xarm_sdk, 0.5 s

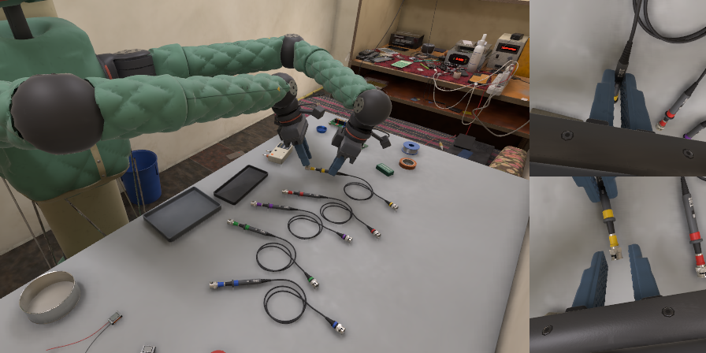R 586 498 63, 34 23 -91, 55 -83 0, 24. L 651 545 37, -26 -17 -95, 55 -84 0, 8. Camera 1078 -99 563, -60 54 -60, 66 75 2
right.set_servo_cartesian([586.2, 497.7, 62.7, 179.8, -24.2, 33.8])
right.set_gripper_position(183)
left.set_servo_cartesian([651.1, 545.0, 37.4, 179.8, 18.3, 33.3])
left.set_gripper_position(66)

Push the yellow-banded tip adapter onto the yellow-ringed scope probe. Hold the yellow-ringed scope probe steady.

right.set_servo_cartesian([560.1, 459.3, 144.3, 179.8, -24.1, 33.8])
right.set_gripper_position(492)
left.set_servo_cartesian([650.7, 570.3, 23.2, 179.8, 18.3, 33.3])
left.set_gripper_position(4)
